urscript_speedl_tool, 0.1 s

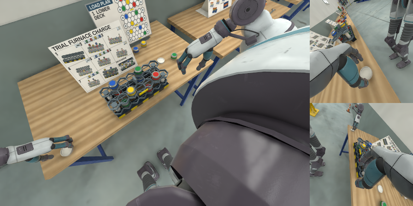R 179 407 385, 1 100 1, -99 1 -15, 56, tips 21 20 153, 34 96 155, 9 96 155. L -475 593 22, 1 100 0, -79 0 -62, 74, tips 21 -11 153, 34 -105 155, 9 -105 154. Base. Head -38 64. Camera 651, 0 90 43, 100 0 0

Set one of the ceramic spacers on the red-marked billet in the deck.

speedl(in_tool([0.000, 0.000, 0.000, 0.00, 0.00, 0.00]), a=5) # right
rq_move(134) # right
set_thumb([0.000, 0.000, 0.000]) # right
set_index([0.000, 0.000, 0.000]) # right
set_middle([0.000, 0.000, 0.000]) # right
speedl(in_tool([-0.001, -0.001, 0.023, 0.00, 0.00, 0.00]), a=5) # left
rq_move(95) # left
set_thumb([0.000, 0.000, 0.000]) # left
set_index([0.000, 0.000, 0.000]) # left
set_middle([0.000, 0.000, 0.000]) # left
set_base([0.000, 0.000, 0.00])
set_head([0.00, 0.00])
